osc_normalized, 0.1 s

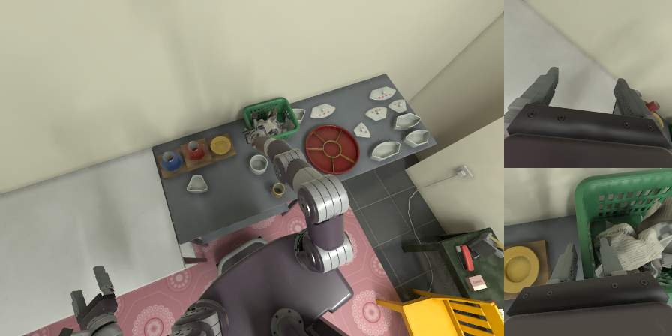R 624 -319 99, 65 -23 -72, -21 -97 12, 39. L 342 447 272, 95 13 -28, 22 -92 33, 94. Base. Camera 154 20 1092, 28 -22 -93, -53 -85 4

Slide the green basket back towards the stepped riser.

[0.000, 0.000, 0.000, 0.000, 0.000, 0.000, 0.23, 0.000, 0.000, 0.000, 0.000, 0.000, 0.000, -1.00, 0.000, 0.000, 0.000]
